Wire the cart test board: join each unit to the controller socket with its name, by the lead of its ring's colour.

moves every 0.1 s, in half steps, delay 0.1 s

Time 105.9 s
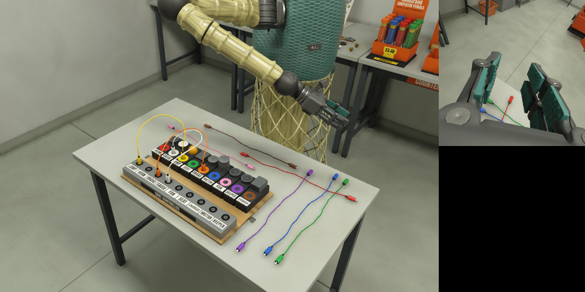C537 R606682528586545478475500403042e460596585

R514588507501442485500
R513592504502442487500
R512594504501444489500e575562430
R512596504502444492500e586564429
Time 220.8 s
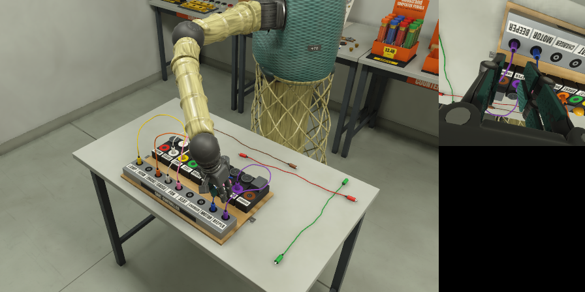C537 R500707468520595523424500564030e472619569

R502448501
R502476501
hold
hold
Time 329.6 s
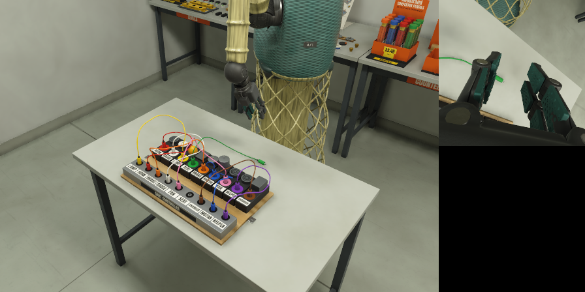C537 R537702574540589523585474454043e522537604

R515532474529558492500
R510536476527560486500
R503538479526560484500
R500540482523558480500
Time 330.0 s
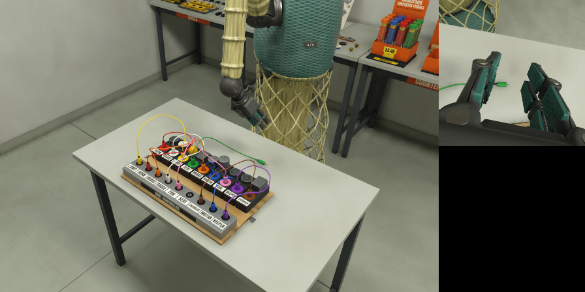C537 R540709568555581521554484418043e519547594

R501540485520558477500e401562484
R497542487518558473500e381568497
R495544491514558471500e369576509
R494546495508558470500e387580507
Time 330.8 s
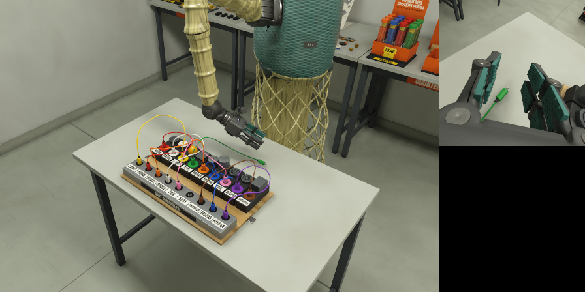C537 R539729563583549473469499405043e479579589

R492560507488550474500e381640542
R494560508489538481500e413628533
R496556507492524489500e453600515
R503534504496512496500
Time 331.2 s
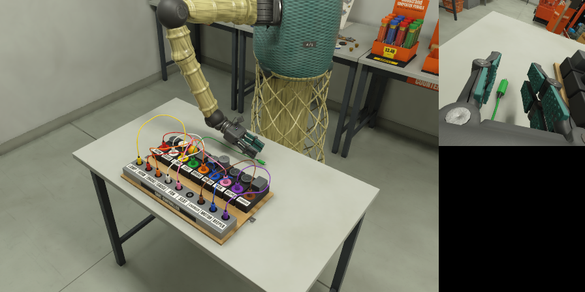C537 R537742564576533444441501420042e458607595

R504512502
hold
hold
hold
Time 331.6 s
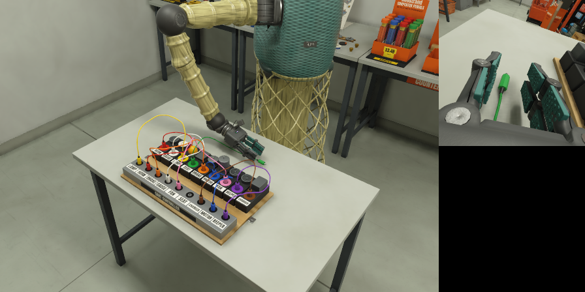C537 R537745564575531441438500422043e455614596

R505502503500504500500
R509502504500508500500
R511502505500510500500
R509504504500510500485
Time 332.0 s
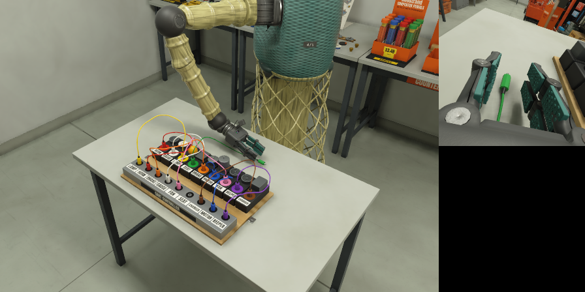C537 R538746565572531438435500424043e454615596

R508506502
R504508500
R503510499
R503510499
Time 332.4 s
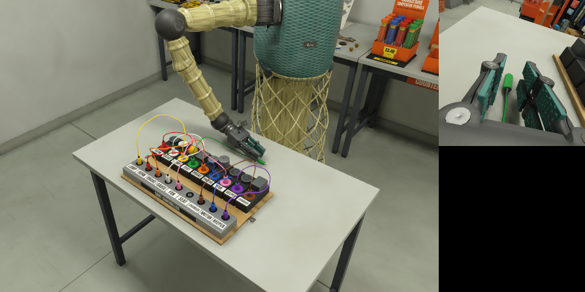C537 R539748565570531436432500426028e454618596

R504510497
R504510496
R507510495
R507508495
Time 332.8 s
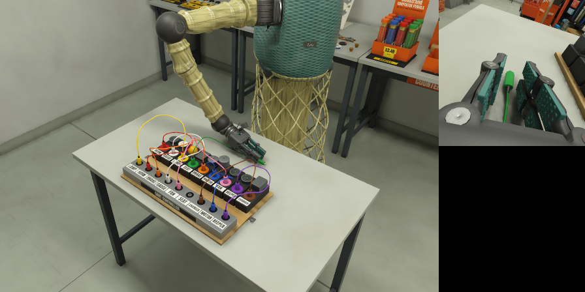C537 R540750564570531436432500426028e455620595

R506508496
R506508496
R500500500
hold
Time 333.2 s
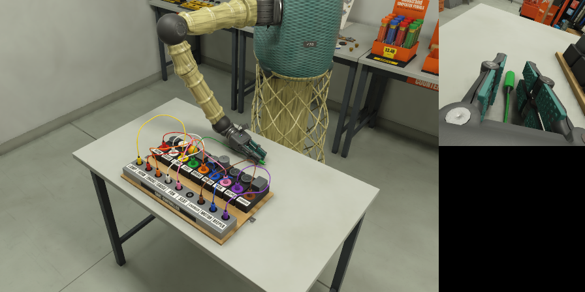C537 R541751564570531436432500426028e455622594

R502500501500500500500
hold
hold
hold
R500498500
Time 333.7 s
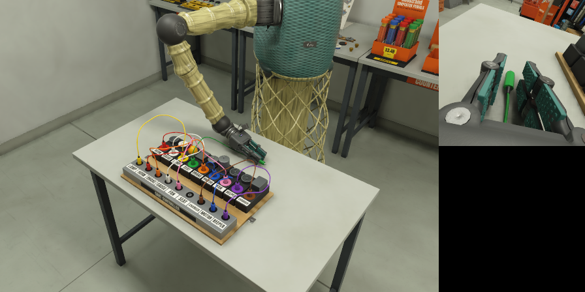C537 R541751564570531436432500426028e455622594

R500498500500500500472
hold
hold
hold
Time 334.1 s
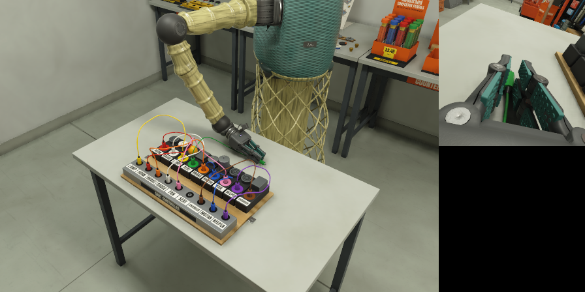C537 R541751564570531436432500426015e455622595

R502492501
R502456501
R500422500
R502440501e493444519
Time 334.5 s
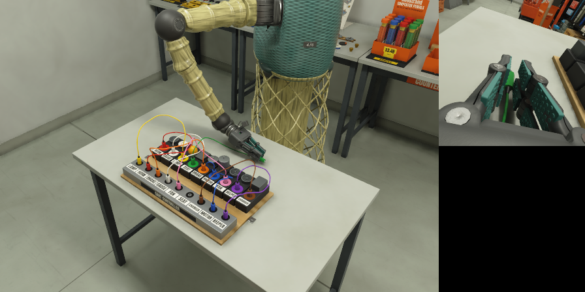C537 R540744564570531435432500427014e454618596

R504478502
hold
hold
hold
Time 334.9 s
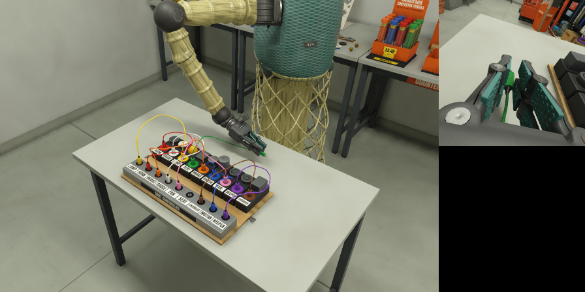C537 R541739564570531436432500426014e453611599

R501498503
R501498503
R500498500
R500498500
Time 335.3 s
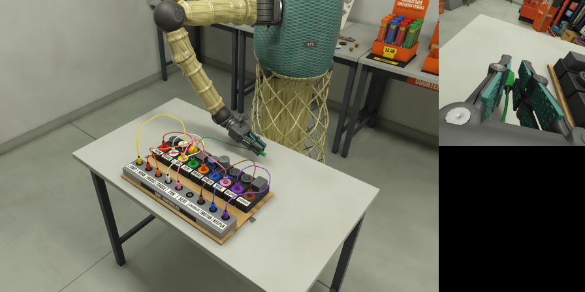C537 R541739564570531436432500426014e453611599

hold
hold
hold
R502464501503502504500
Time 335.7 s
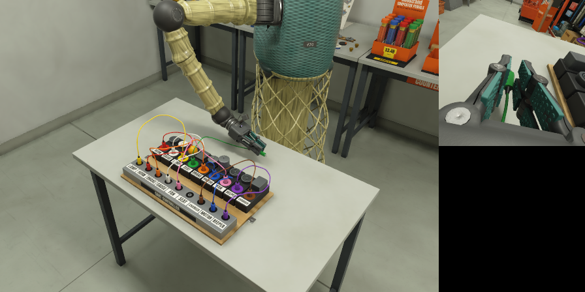C537 R541739564570531436432500426014e453611599

R500428500505506507500e508412520
R498412499511508510500e546374502
R495412497512510512500e562364501
R489414490513512513500e555366520
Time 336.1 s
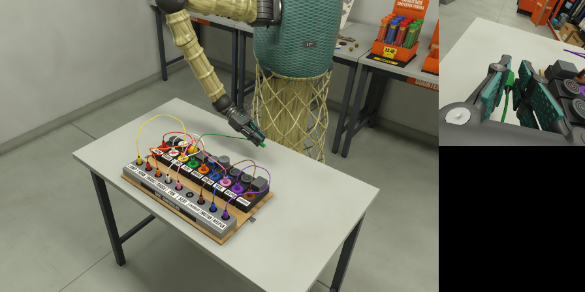C537 R540724564565538435429500429014e456595601

R477420489515514514500e549370537
R464422487515514514500e552370548
R452426481519518516500e561368557
R435432473526520520500
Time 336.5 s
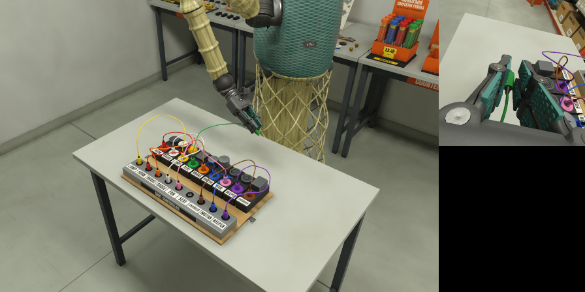C537 R533707561554552434422500437014e467566608

R419442465530524521500
R408460461531526522500
R401478456534526521500
R400488449537528520500
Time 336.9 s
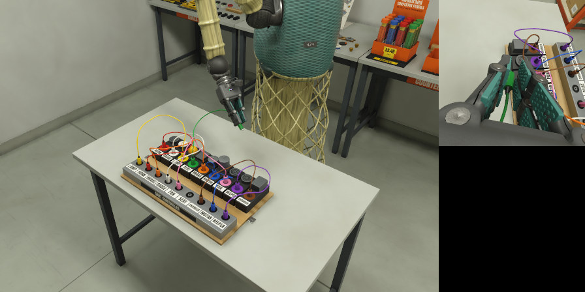C537 R516697554534572440413500451014e480542622

R407492441538528519500
R412492434539526517500
R417494428538526514500e434544508
R421496421537526511500e458550477
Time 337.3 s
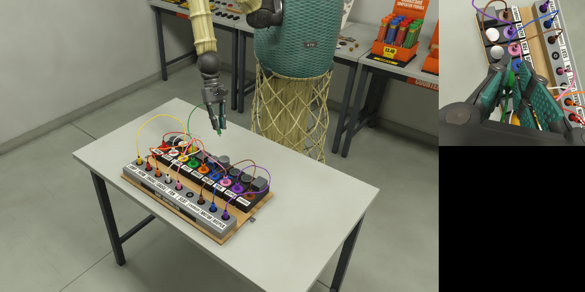C537 R496695541514590458405500469014e475541629

R433498409536526509500
R445498404536524509500
R451498400534522508500
R458500399531522504500e528564402
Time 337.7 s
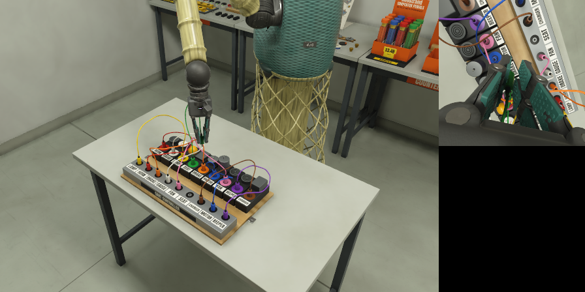C537 R482695521502599484401500487014e468554620

R463506399530520503500e537570398
R465516403528518503500e539582399
R469524409524518501500e541592404
R475538425521516499500e538598414
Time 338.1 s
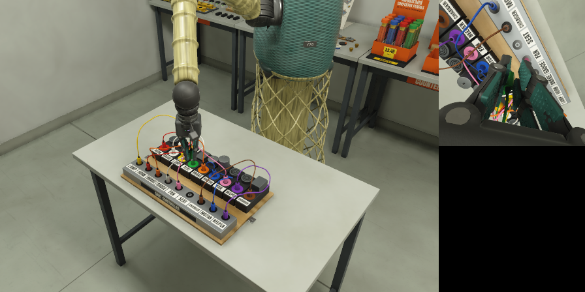C537 R473697500500600507400500502014e475570598

R477548438518512500500
R480566450518512500500
R487590467519514498500
R495606488518512500500
